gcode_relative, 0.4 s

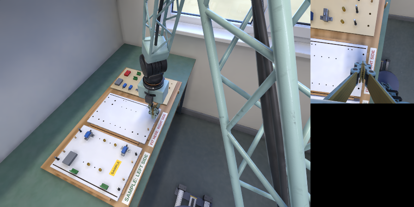R 487 423 71, 1 0 -100, 0 -100 0, 0. Camera 50 238 750, 59 24 -78, 38 -93 0

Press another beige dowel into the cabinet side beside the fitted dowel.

G91 G1 X31.0 Y-7.8 Z22.6 A0.0 B-0.2 C0.0 S19.0
